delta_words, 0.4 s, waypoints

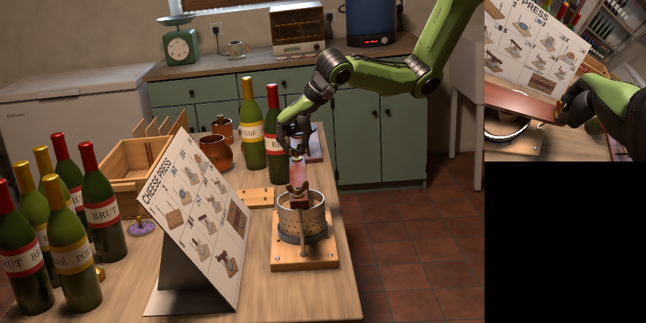R 75 449 1166, 0 100 0, -95 0 30, 9, tips 15 33 124, 24 57 125, 6 57 125, -10 43 56. Base. Camera 1408, -5 37 93, 99 12 0

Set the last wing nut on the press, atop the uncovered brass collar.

R down 2 away 1 tipnear 4 cw 6 tipleft 1 close 9t500515495i498492497m500493497r500500500 B500500500
